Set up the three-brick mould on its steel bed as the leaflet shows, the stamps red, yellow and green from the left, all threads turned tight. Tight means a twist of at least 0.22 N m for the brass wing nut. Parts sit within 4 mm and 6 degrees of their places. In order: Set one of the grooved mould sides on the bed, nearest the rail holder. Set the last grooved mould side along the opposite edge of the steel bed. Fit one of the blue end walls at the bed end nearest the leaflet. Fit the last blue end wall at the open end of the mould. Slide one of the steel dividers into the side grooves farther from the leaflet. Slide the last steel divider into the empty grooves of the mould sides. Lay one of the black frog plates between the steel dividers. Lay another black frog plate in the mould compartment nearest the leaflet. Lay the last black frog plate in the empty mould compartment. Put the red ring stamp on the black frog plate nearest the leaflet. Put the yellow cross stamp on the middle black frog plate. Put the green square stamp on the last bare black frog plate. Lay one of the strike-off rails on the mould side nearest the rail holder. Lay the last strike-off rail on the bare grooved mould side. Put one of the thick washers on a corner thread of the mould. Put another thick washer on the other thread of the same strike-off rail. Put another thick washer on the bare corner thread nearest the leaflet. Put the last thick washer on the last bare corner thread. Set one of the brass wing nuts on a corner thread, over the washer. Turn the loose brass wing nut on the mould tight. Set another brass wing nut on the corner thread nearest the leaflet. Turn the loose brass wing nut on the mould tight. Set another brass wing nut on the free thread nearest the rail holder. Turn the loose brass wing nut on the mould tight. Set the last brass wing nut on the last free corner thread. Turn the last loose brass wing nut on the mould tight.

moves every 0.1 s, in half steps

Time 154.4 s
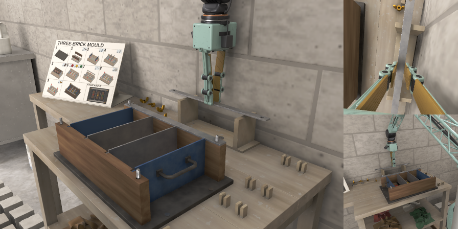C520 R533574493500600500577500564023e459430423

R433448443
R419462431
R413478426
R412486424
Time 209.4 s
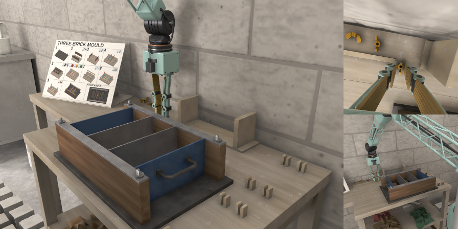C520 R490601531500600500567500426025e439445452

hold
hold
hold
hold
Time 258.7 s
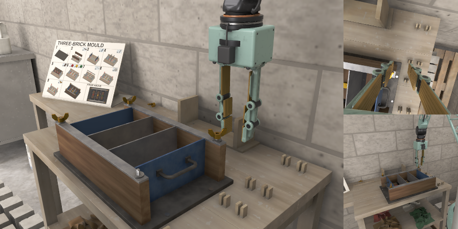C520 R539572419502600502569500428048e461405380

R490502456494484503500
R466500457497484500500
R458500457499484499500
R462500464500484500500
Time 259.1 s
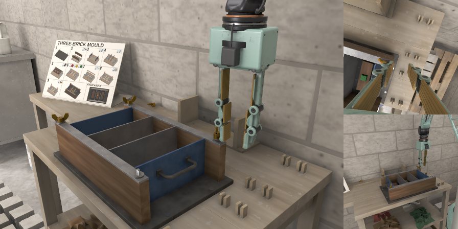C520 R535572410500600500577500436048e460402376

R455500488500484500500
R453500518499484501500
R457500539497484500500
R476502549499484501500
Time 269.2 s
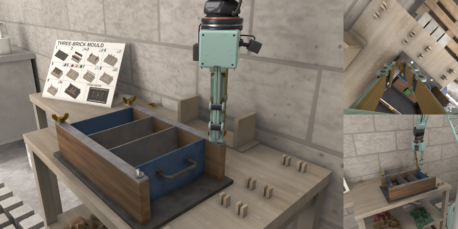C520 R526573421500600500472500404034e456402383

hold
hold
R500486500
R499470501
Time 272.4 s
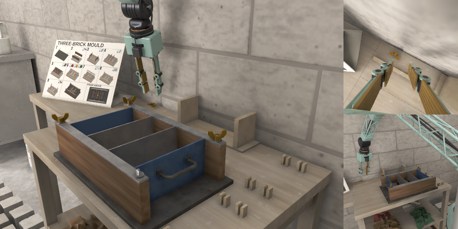C520 R480584556510596526587504451049e426434452

R483538556507476490500
R493530527507486493500
R499516507507492496500
hold
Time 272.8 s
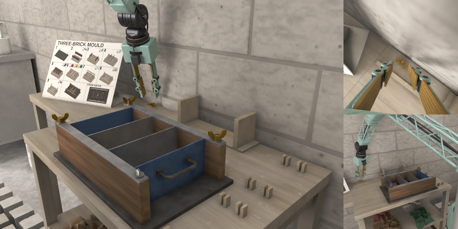C520 R476591566512594531594500465049e425439456

hold
hold
R500510503
R500520506499500501503
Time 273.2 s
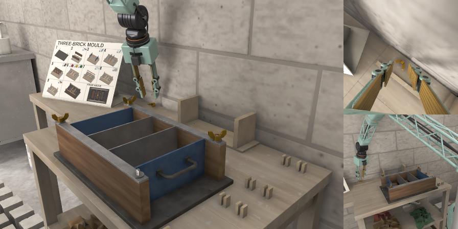C520 R476592566512594532594500465049e425439456

R501532510
R501538513
R501538513
R503534511
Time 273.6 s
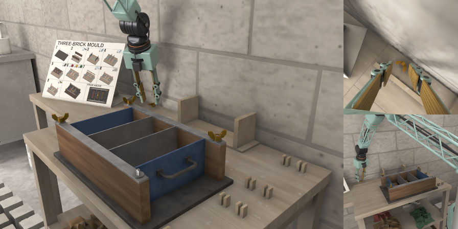C520 R477599569511594531594501465052e426445460

R504524507
R503520506501500499460
R501512504501500499460
R499502501501500499460
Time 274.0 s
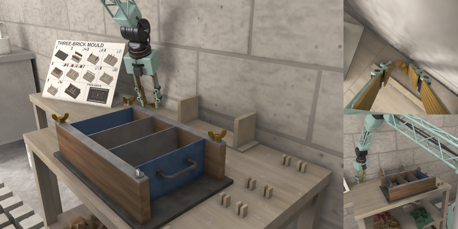C520 R477603570511594532594500465049e427449461

R500498500500500500460
R500500500500500500490
R500500500500500500490
R500500500500500500469
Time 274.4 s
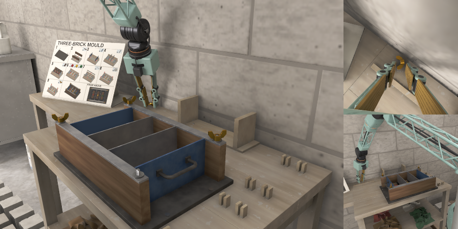C520 R477603570512594532594500465032e427449461

hold
hold
hold
hold
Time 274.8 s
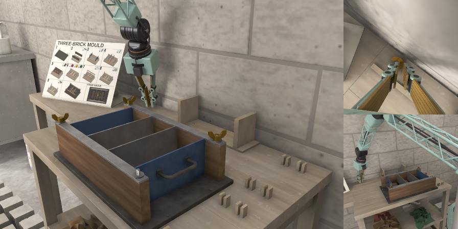C520 R477603570511594532594500465013e427449461

R500490500
R500478500500498500500
R500472494499490501500
R499476487497480503500
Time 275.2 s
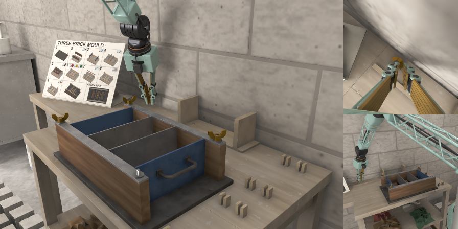C520 R477600570511594532594500466012e427446460

R499484470496466504500
R498484458497458506500
R499488436499454507500
R499494419499452507500
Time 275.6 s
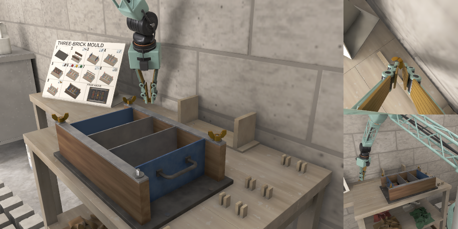C520 R477596563502595531600501490012e431442455

R498500404499452507500
R497502397500456508500
R497504394501456507500
R495510395501454507500
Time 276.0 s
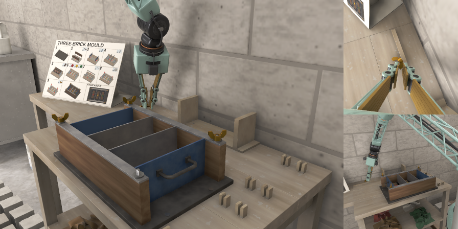C520 R476596544490594531597503522012e439435445

R497512408503450509500
R498514426506450509500
R499516450506454509500
R499516473506466506500
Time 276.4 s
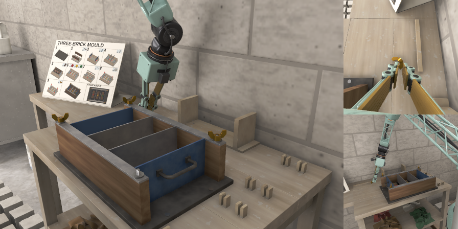C520 R476598527476592530584505554012e447435438

R500514489503480503500
R499514496501492501500
R500512500
R500508500
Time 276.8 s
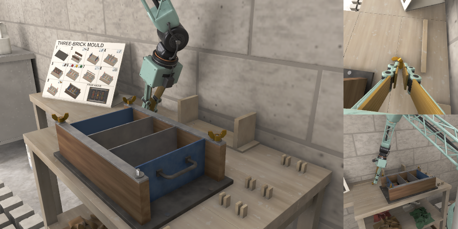C520 R476602525470591528577505564012e450438439

hold
hold
R500502500
R500502500500500500514
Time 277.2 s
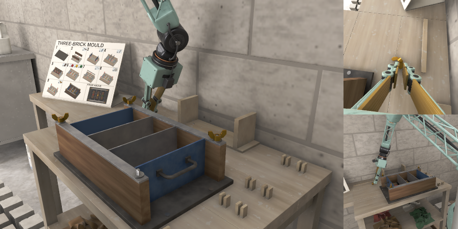C520 R476602525470591528577505564012e450438439

hold
R500500500
hold
R500498500
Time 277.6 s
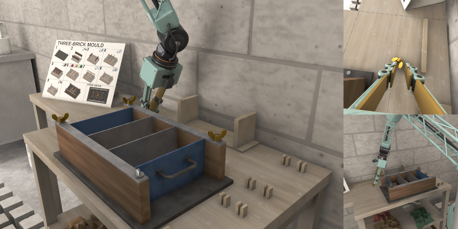C520 R476602525470591528577505564027e450438439

R500486500
R500472500500502500503
R497456500493510499500
R493450501486518497509
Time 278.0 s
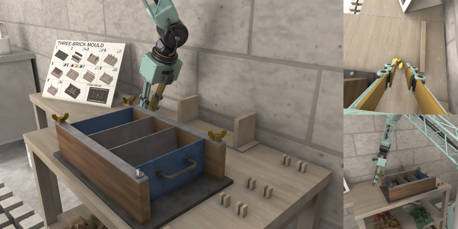C520 R476597525471592528579506562030e448435438

R490458504477528494500
R491476503472536491500
R490488504472542488509
R486492506473542487500
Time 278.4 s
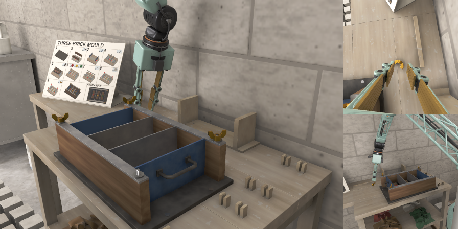C520 R474591525481597518591510540047e439429439

R483496506475542486507
R483502506475542486500
R484506504476544481500
R489510506482536484500
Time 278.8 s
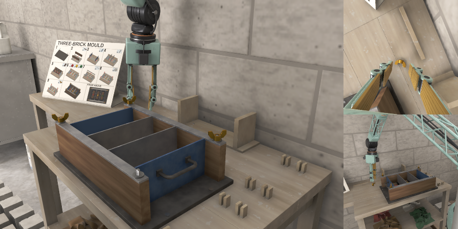C520 R471591526494600506599505509054e430429445

R491514503489522489500
R497514500494510494500
R499508499497504497503
hold
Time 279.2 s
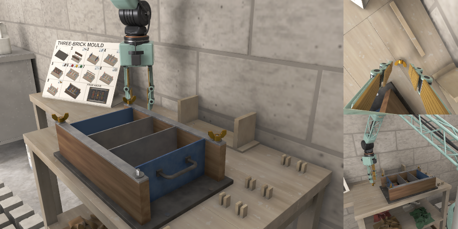C520 R470593527500600500600500498055e427431449

hold
hold
hold
R499508499500498500500
R499518499499496501500
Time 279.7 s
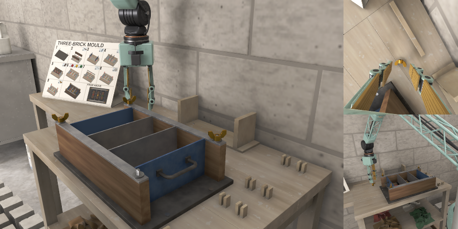C520 R470593527500600500600500498057e427431449

R499530499499494501500
R500534500500492500500
R499534499
R500532500
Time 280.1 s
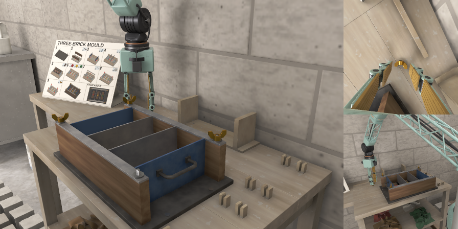C520 R469600526500600500600500503057e428434451

R500526500
R500520500500500500479
R500510500
hold
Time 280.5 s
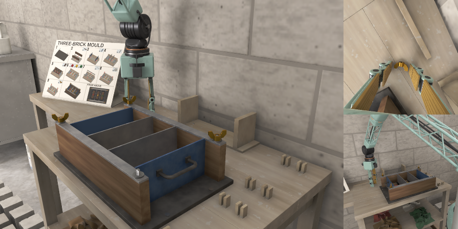C520 R469604526500600500600500503056e429437453

hold
hold
R500502500
R500502500500498500500
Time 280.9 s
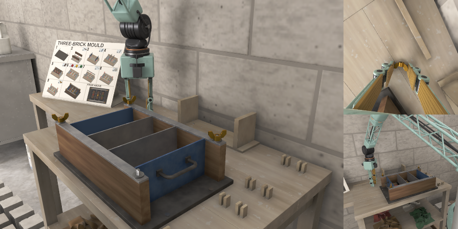C520 R469604526500600500600500503044e429437452

R500500500497490500490
R500498500494478500500
R501494501487460498500
R503492503482446496500
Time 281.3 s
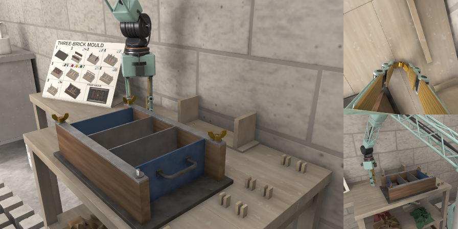C520 R470603526501600494597501523043e428438454

R501494504477440491500
R500494506476440487500
R500494506475444483500
R499494504473448479500
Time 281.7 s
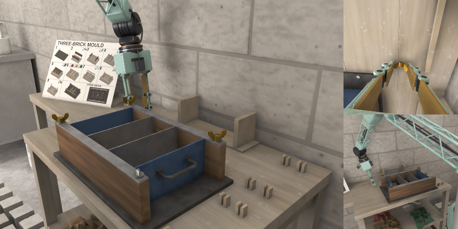C520 R470602527511598483582501557043e422443460

R497496506472452474500
R496496504472454469500
R496498504471458464500
R494500503472462460500
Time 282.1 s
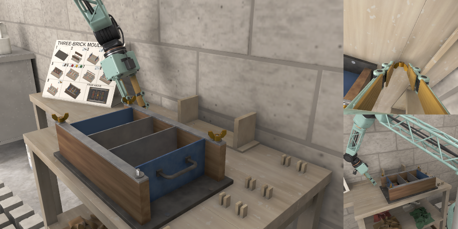C520 R469602528535589472560501580043e410448468

R493502504472464455500
R491502503474466450500
R491506503475470446500
R491506503478476446500
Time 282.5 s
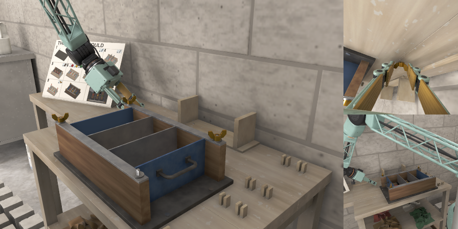C520 R468602528567568470540501592043e395456477

R493508504483482455500
R496506504488488467518
R497504503494494483500
R499502501499498493500
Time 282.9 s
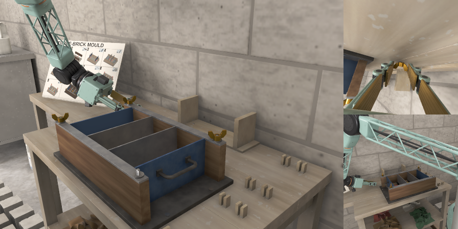C520 R467604529583547472532500595053e386468483

hold
hold
hold
R500500500501500501500
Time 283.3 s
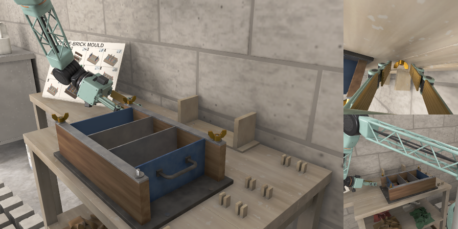C520 R467603529584547472531500595062e386468484

R500498500506502509500
R500494497514506520500
R501490496527510536500
R503488497536516548500
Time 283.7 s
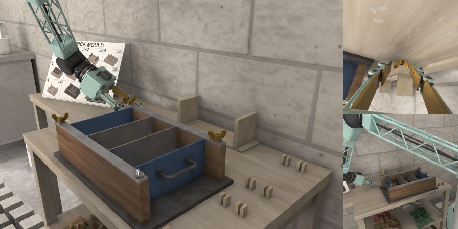C520 R467603528577559474535495594062e389459479

R504486499542524554500
R503490500543530553500
R501494501542536548500
R501498501539542546500
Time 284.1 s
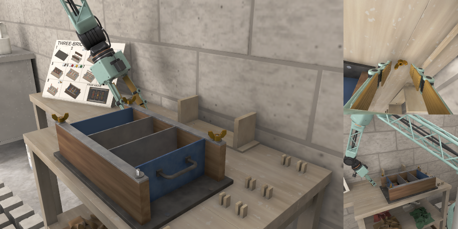C520 R467601528545588484559484579062e403441466

R501502501536548543500
R503504500534554540500
R501506499531560537500
R501508501527564533500
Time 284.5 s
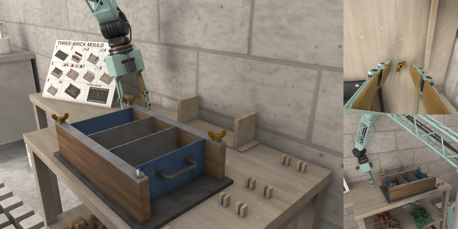C520 R467602528518598493588487547062e417436458

R501506501522570528500
R499506501517572526500
R499504501511560520500
R499504501507542513500
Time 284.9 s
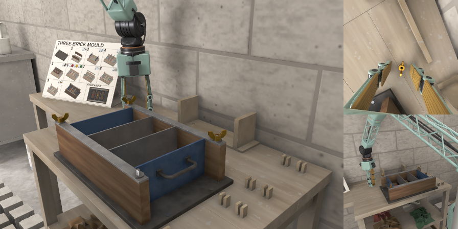C520 R467603529502600499600498503062e426437454

R499502499503522506500
hold
hold
hold
